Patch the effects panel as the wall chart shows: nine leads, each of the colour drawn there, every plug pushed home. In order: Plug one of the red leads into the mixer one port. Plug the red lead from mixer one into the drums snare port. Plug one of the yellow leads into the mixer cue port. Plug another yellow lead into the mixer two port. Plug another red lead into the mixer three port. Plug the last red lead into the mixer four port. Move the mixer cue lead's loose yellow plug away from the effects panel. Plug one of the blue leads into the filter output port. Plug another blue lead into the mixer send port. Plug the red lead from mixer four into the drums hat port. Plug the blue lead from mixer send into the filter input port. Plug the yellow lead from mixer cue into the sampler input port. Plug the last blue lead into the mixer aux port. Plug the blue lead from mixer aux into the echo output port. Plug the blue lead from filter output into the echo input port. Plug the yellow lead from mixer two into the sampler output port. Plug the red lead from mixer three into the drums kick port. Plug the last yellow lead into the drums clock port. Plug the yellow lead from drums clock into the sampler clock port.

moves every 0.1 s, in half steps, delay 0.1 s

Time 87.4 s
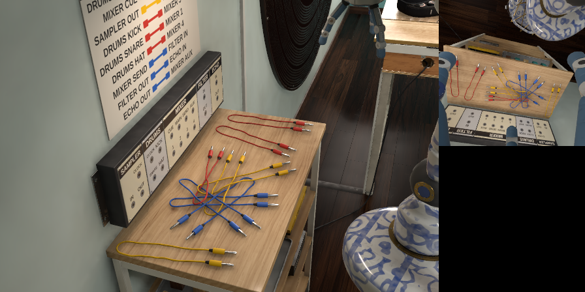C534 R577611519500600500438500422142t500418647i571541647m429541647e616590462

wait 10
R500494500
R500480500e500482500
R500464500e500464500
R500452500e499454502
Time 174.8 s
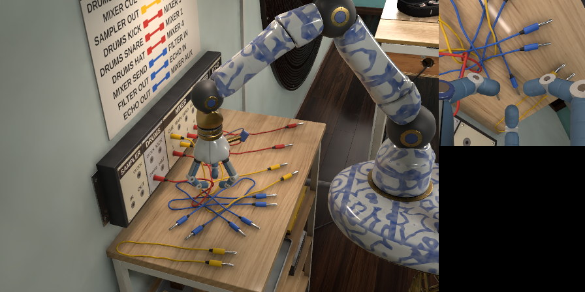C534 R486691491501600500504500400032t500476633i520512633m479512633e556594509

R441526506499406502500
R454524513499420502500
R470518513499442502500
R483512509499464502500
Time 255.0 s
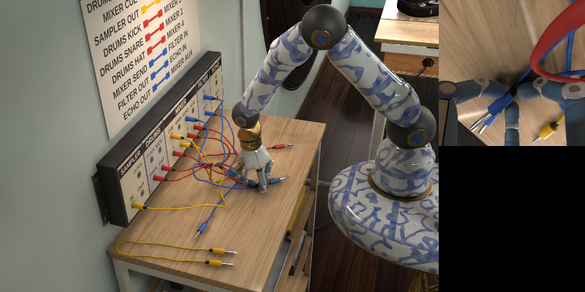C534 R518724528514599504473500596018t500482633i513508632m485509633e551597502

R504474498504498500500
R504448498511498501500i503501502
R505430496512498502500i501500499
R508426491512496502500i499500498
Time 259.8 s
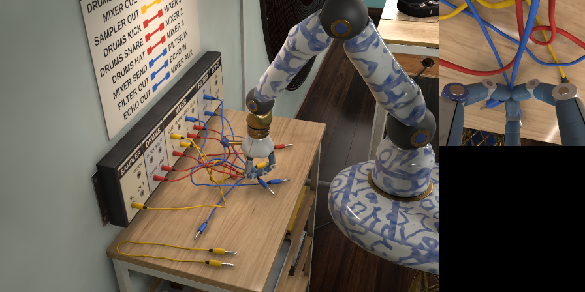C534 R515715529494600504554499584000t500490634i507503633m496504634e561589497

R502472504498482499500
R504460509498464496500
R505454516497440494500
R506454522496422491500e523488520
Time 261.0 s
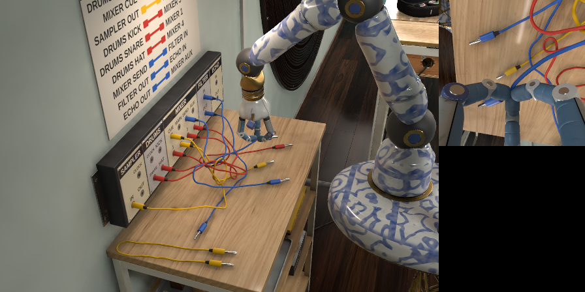C534 R517693545507599508417501556000t500490634i507504633m496504634e571584507

R480474539512402495500
R476476539511402497500
R470478536512402500500
R468480537511400501500
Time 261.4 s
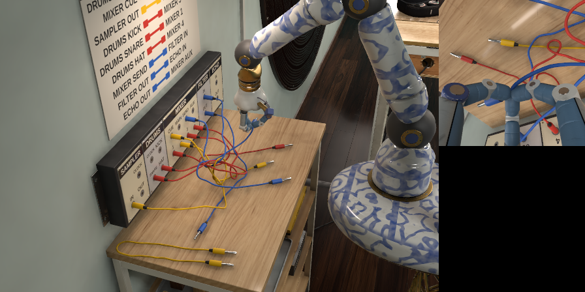C534 R513687554500598518401502488000t500490634i507504633m495503634e573583510

R463484532511400504500
R460488530510402506500
R458492529509406508500
R457496526507412508500
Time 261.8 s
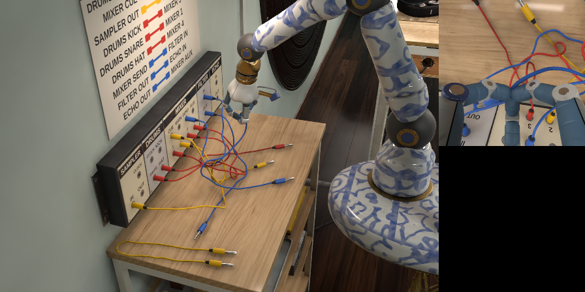C534 R504685561483597519432503427000t500490634i506504633m495503634e576583514

R462498522505430507500
R467500518503450506500
R475502511502472505500
R484502507501488503500
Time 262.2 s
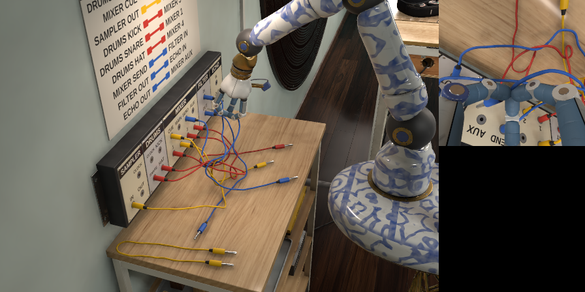C534 R496684565472595512471504404000t500490634i506504633m495503634e576585522

hold
R497500501
hold
R500500500
hold
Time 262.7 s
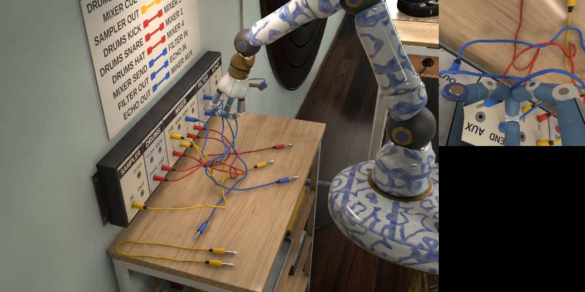C534 R495685565471595511474504404000t500490634i506504633m495503634e575586523

hold
R497500501500496500500
R495500502501492498500
R486502504504486498500
R482502504505480496500
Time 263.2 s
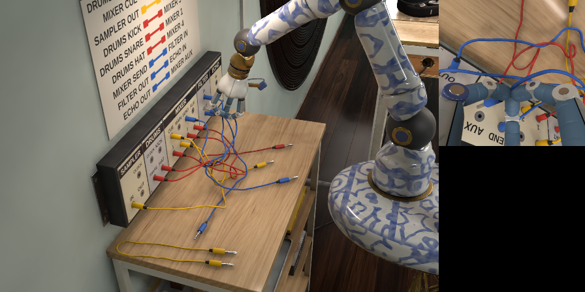C534 R494685566471595511476504403000t500490634i506504633m495503634e575586524

R479502504506476494500
R482502504506476494500
R485500503505480496500
R492500502504488498500
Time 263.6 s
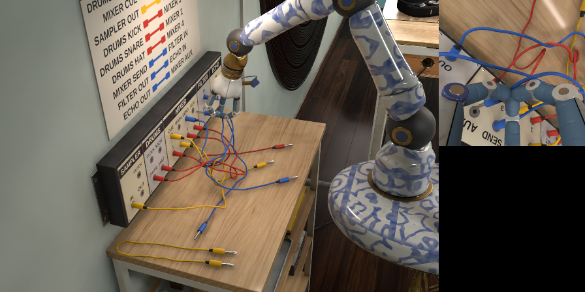C534 R490685566473596510492508401000t500490634i506504633m495503634e572589526

R496500502
hold
hold
hold
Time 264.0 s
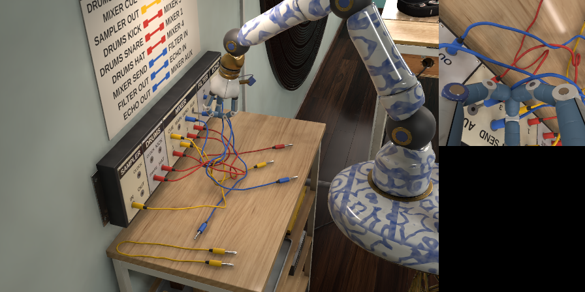C534 R489685567474596510497510401000t500490634i506504633m495503634e571589527

R498498499501500503500
R495500502
R491500504501500503500
R485500505e488506498
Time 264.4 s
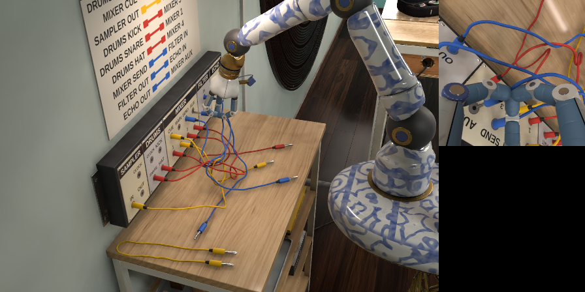C534 R489685567472596511497510401000t500490634i506504633m495503634e571589527

R484498505
R483500506
hold
hold
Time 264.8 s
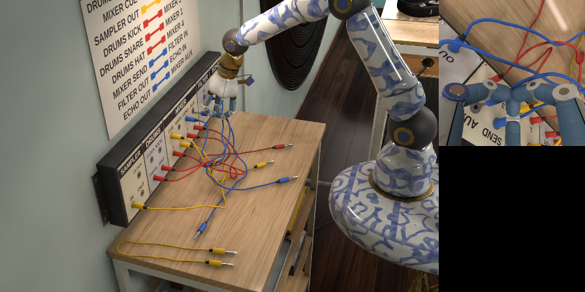C534 R488685567473596510497510401000t500491633i507505633m496504634e569590527

hold
R480502507
R475504507
R467504509501500503500
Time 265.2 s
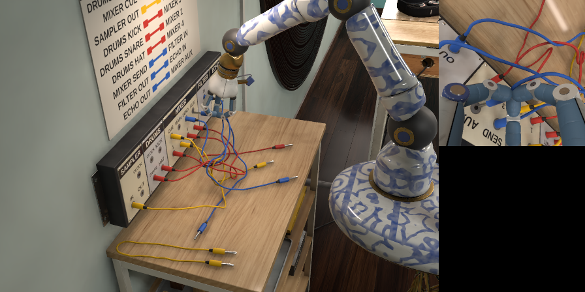C534 R488685567473596510497510401000t500492633i507505633m496505634e569590527

R461506512
R464502514t500505497m506493493
R464498514i480494488m505493494
R464498514t500504498i478493487m503493495
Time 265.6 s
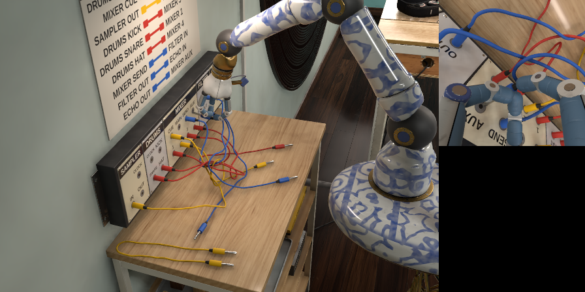C534 R483686569473596510497510401005t500494631i520505640m500505631e566593528

R465498512t500503499i476493486m501494497
R468496512t500503498i472491483m502494496
R473494510t500504498i468488481m503493495
R491502504t500505497i485494490m505493494
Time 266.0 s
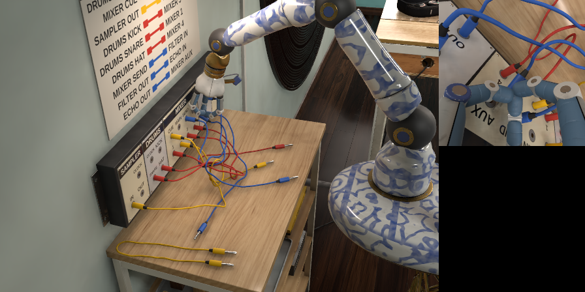C534 R477686571472595510497510401000t500493632i509502635m498505632e563595530

Ri487496490m507493493
Rt500506496i486495490
Rt500504497i489497492m505494495
Rt500501499i493499496m501497498
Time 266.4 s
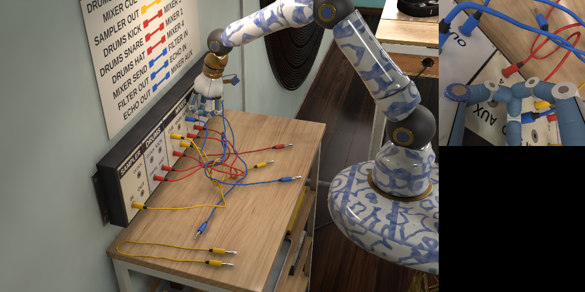C534 R477686571472595511497510401000t500493632i509502634m498505632e562596530

Rt500500499i494499496
Rm501497498
Rm501497498
hold
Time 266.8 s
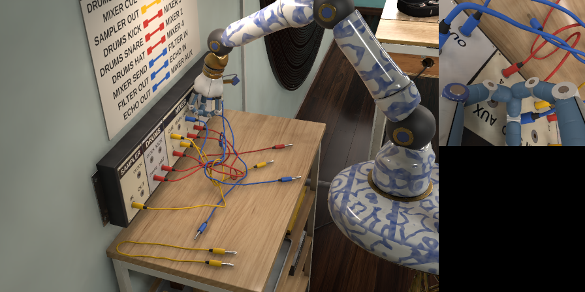C534 R477686571471595511497510401000t500492632i509502634m497504632e562596530

hold
hold
Rm501497499
hold
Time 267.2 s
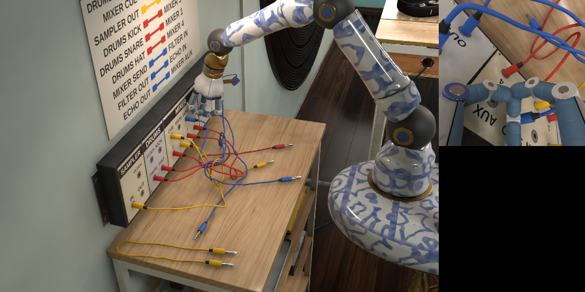C534 R477686571471595511497510401000t500492632i509502634m497504632e562596530

hold
Ri495499496
hold
R503498499t500501500m500498499
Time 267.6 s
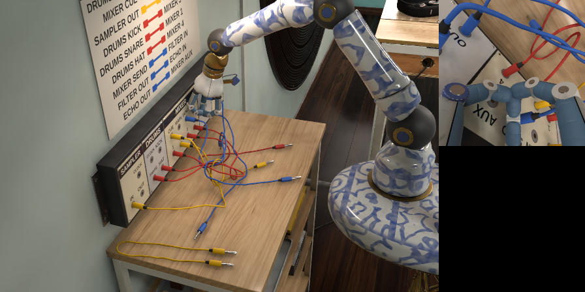C534 R477686571471595511497510401000t500492632i509502634m497504632e562596530

R511494497499502497500t500498500i500502497m496500499
R525488493498506496500t500492501i505505499m490503501
R545482489496508495500t500490501i508506499m488505501
R563476490495510493500
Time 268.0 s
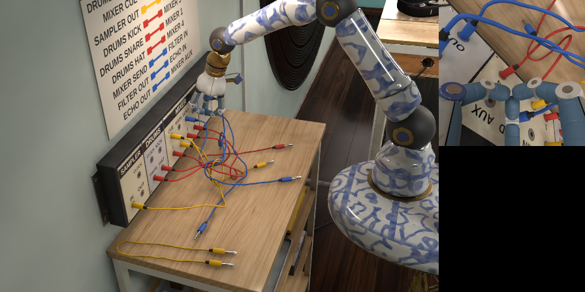C534 R480684570473596511494509401008t500487632i511505632m491506632e563595529

R576472495493514492500t500497500i504503500
R580474502492516491500
R573478509492514491500i500501500
R558482512492510491500
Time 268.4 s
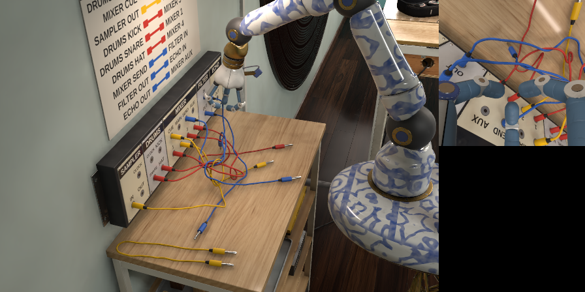C534 R496679569479597508485505401021t500482632i516508632m484509633e572588525

R539490508495508493500m501500500
R524494507i499500500m501499500
R510498503499502497500
hold
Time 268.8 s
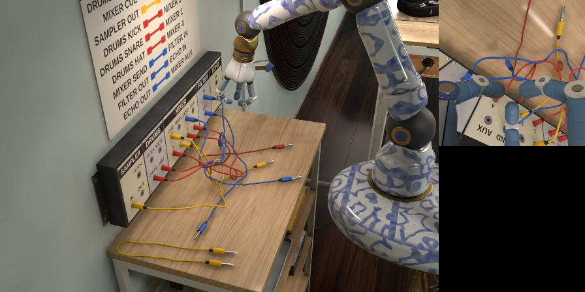C534 R504677571483598507481503402020t500482632i516509632m484509633e577586525

R500500500
hold
R500500500498502499500t500496500i504502500m496502500
R497502498497510498500t500495500i504503500m496503500
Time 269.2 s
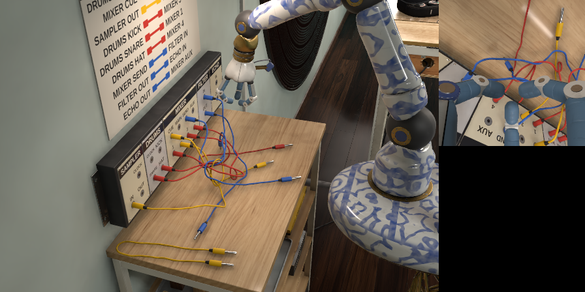C534 R504677571484598507480503402020t500482632i516509632m485509633e576586525

R492504493494524499500
R489508487489544499500
R487512483487562499500
R482516483483576502500
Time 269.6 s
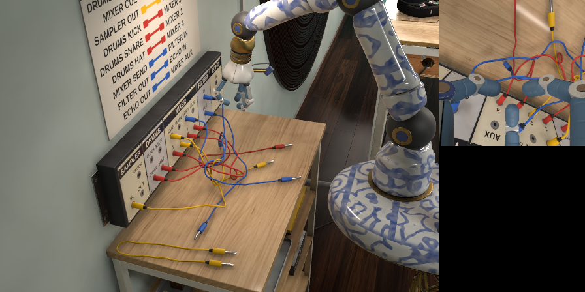C534 R502678569486599504458498409029t500477632i519512632m481511633e574587525

R481520480480584503500
R483522481478588506500
R484522484481588510500
R487524486484586512500
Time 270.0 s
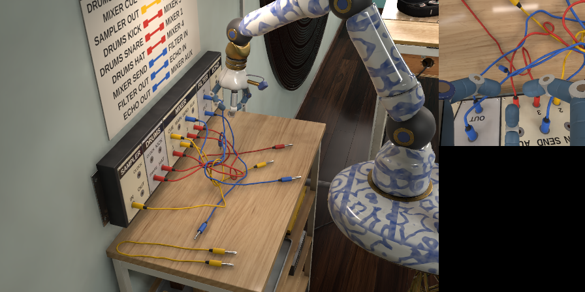C534 R498683565484599499415486450030t500477632i519512632m481512633e570589524

R486526488488578514500
R488528489490562513500
R491528492495542509500
R493526496497522505500
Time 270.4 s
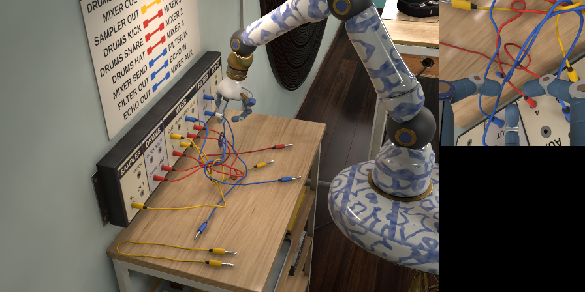C534 R495688563475597501403475499030t500477632i519512632m481512633e569588522

R492520498499510502500
R496514500
R498508499
hold
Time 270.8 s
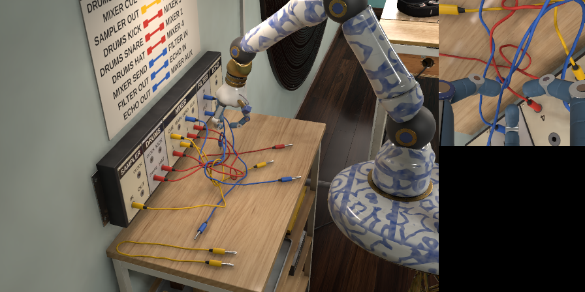C534 R494692562475597502404474507030t500477632i519512632m481512633e567589522

R500500500
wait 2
R499504497502494501500
R498510495502488501500
R497520494504482500500
